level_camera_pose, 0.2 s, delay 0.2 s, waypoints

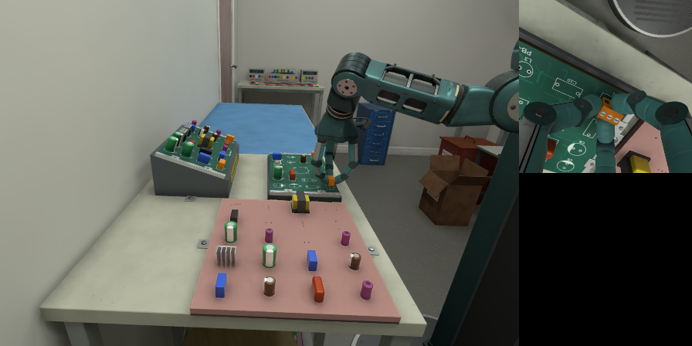R 178 281 636, 0 100 -6, -3 -6 -100, 12, tips 0 -13 152, 13 8 152, -13 7 152. Base. Camera 1100, 1 40 92, 100 -3 0
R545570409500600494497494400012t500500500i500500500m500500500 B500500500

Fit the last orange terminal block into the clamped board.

R544571409500600499496499400001t500506497i489495495m511496494
